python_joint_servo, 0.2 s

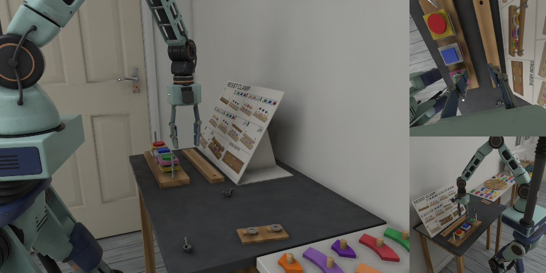R joints -19 35 23 114 -22 36 -48, 385 269 107, 0 0 -100, 97 23 0, 58. Torso joints 380. Base. Camera 355 -714 386, 9 96 -26, 99 -10 -3
arm.servo_j([-0.324, 0.607, 0.395, 1.982, -0.381, 0.629, -0.837])
arm.gripper.move(0.058)
torso.move(0.380)
base.move(0.000, 0.000, 0.000)

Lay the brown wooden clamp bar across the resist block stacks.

arm.servo_j([-0.357, 0.726, 0.364, 1.844, -0.416, 0.641, -0.841])
